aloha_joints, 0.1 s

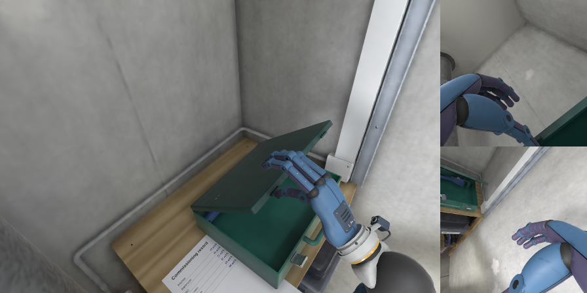R joints 157 16 -90 73 116 -105 61, 437 48 528, 0 0 -100, 100 0 0, 116, tips 15 -27 139, 23 111 142, 6 111 142, -11 111 137. L joints 60 15 5 115 -26 -62 5, 733 518 307, 75 63 -21, -16 -13 -98, 73, tips 15 2 142, 23 -86 142, 6 -86 142, -10 -87 137. Torso joints 430. Camera 412 611 656, 79 3 -62, -5 -99 -11
[1.047, 0.259, 0.092, 2.000, -0.462, -1.077, 0.089, 0.63, 0.015, 0.002, 0.142, 0.023, -0.086, 0.142, 0.006, -0.086, 0.142, -0.010, -0.087, 0.137, 2.745, 0.272, -1.579, 1.270, 2.020, -1.836, 1.056, 1.00, 0.015, -0.027, 0.139, 0.023, 0.111, 0.142, 0.006, 0.111, 0.142, -0.011, 0.111, 0.137, 0.430]

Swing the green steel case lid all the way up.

[1.162, 0.257, 0.090, 1.867, -0.495, -1.126, 0.074, 0.60, 0.015, 0.000, 0.143, 0.023, -0.086, 0.142, 0.006, -0.086, 0.142, -0.010, -0.087, 0.137, 2.745, 0.271, -1.579, 1.269, 2.020, -1.836, 1.056, 1.00, 0.015, -0.027, 0.139, 0.023, 0.111, 0.142, 0.006, 0.111, 0.142, -0.011, 0.111, 0.137, 0.429]
